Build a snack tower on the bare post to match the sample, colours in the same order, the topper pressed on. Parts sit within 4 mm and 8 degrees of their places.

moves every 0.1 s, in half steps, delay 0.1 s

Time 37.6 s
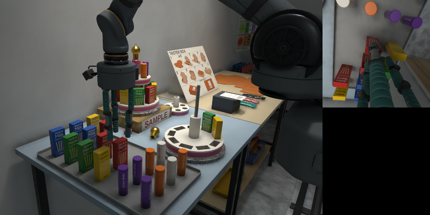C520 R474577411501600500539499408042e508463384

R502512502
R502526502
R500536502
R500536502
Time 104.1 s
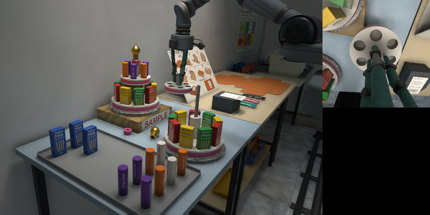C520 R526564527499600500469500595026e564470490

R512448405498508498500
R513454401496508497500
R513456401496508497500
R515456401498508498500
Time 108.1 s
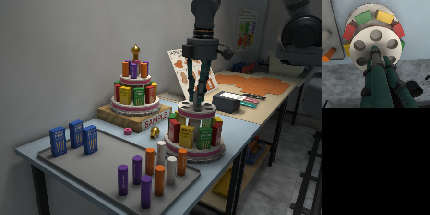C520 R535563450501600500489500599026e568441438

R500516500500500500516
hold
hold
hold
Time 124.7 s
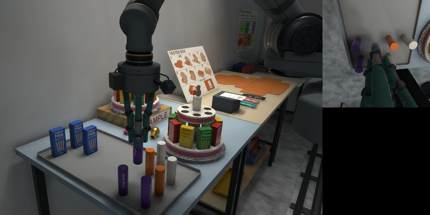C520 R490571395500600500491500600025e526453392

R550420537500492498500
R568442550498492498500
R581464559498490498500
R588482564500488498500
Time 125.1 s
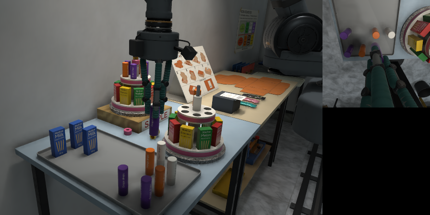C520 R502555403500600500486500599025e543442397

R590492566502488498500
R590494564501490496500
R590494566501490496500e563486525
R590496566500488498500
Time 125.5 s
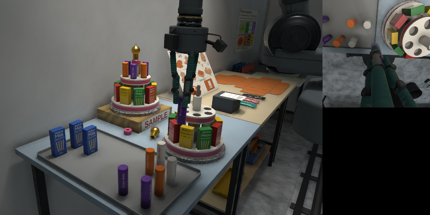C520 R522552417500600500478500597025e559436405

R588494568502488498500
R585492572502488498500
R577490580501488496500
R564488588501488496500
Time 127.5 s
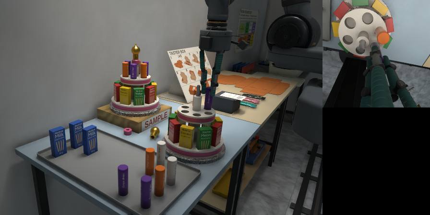C520 R546556454501600500460500592025e572436428

R500510500
R500510500
R500512500
R500512500
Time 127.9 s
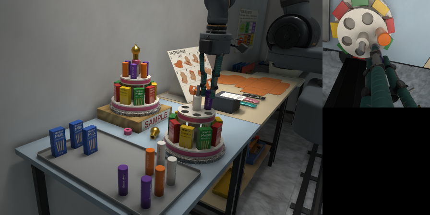C520 R546558454501600500460500592025e571437429

R500508498498500500510
R500504500500500500507
hold
hold
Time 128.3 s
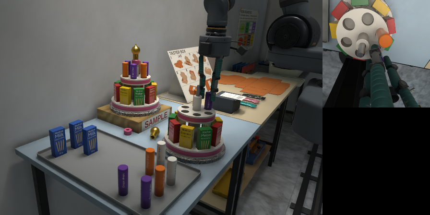C520 R546560454501600500460500592032e569438431

hold
hold
R500474500
R498448498500500500510
R488424486500506500500
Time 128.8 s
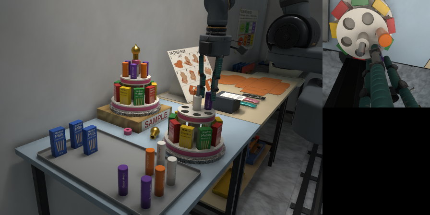C520 R546558454501600500460500592032e571437429

R475418469500512500500
R452446447498520500500
R435484428498528500500
R430518421498532498500
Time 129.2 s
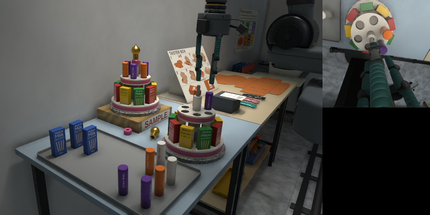C520 R540543447500600500469500595042e577434418

R430536421500532500500
R432542423500532502500
R434542424500530502500
R432540423500530502500
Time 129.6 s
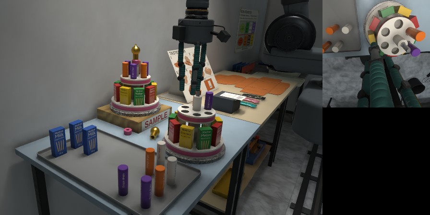C520 R525549431501600500493500600042e563436411

R432540423500530502500
R432542423500530502500
R432542423500532502500
R432542423498532502500
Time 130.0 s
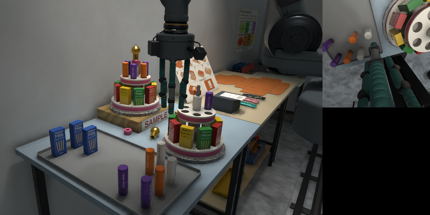C520 R510558414502600501515499599042e547441404

R430542423497530504500
R432542425499530504500
R432540425500530502500
R432540423500530502500
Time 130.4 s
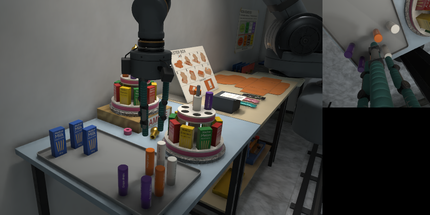C520 R495568398502600500538499592042e532449394

R437542430500528502500
R456542452499518504500
R478538476499510504500
R491522492
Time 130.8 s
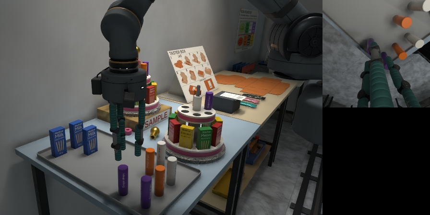C520 R483577384502600500556498583042e520459384

hold
hold
hold
R500518500
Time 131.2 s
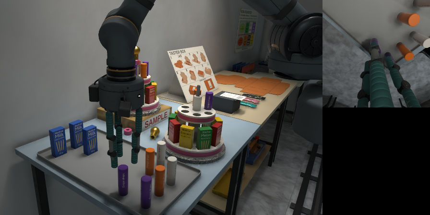C520 R481580383501600500557499582042e519461383

R500538500
R498546500
R498540502500498502500
R500522502
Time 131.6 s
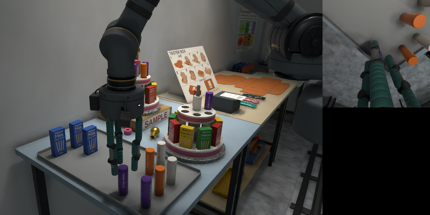C520 R481587383501600500557499582042e516465383

hold
hold
R500500500500500500480
hold
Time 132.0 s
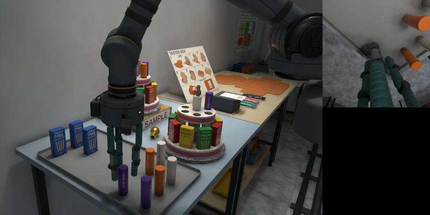C520 R481590383500600500557500582042e515467383

hold
hold
hold
hold
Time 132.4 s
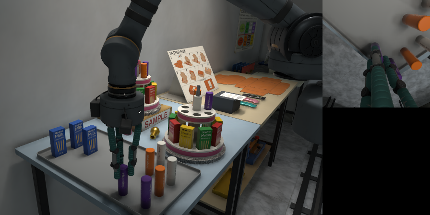C520 R481590383500600500556500583025e515467383

hold
R500500500500500500496
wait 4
R500474500
R502448502500502500500
R511422516500506500500
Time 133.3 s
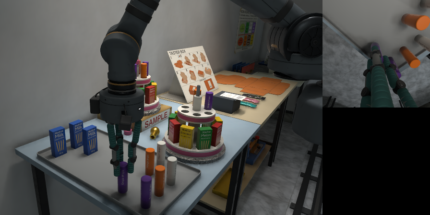C520 R481586383500600500557500582024e516466383

R521412532500512498500
R531418554500522498500
R544436573500530498500
R552454584500536498500
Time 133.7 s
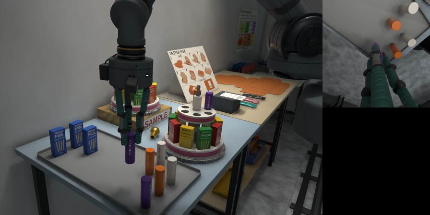C520 R487568391500600500567500575025e526453387

R555466591500538498500
R555472593500538498500
R555472593500538498500
R557472593500540498500
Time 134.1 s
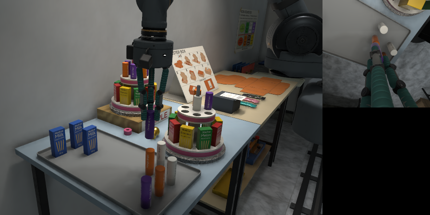C520 R498560411499600500585501553025e538445398

R557472593500538498500
R555472593500538498500
R555472593501538496500
R555474591500538498500
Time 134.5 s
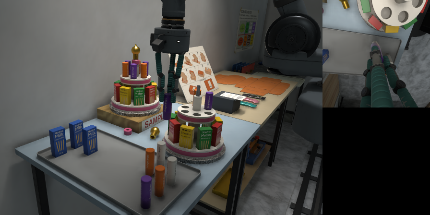C520 R511554431500600499596500526025e548441409

R555474591502538498500
R556476589502538498500
R548482584500534498500
R533508556500522498500
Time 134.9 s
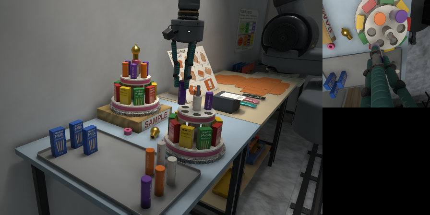C520 R523549450500600500600500497025e557439417

R516530527500512498500
R503524507502504500500
R500508500
hold
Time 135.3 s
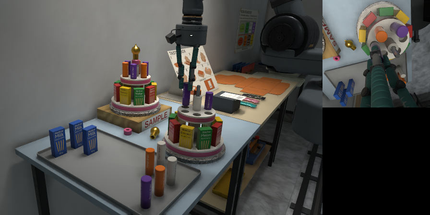C520 R526553456501600500599499489025e557440424

hold
R498502500
R498506500
R498508500
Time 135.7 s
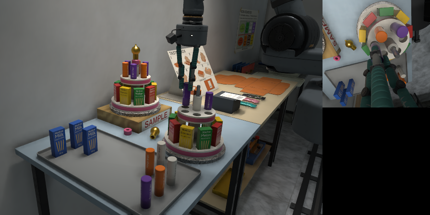C520 R526553456501600500599499489025e557440423

R500510500
R500512500
R500512500500500498500
R500512500
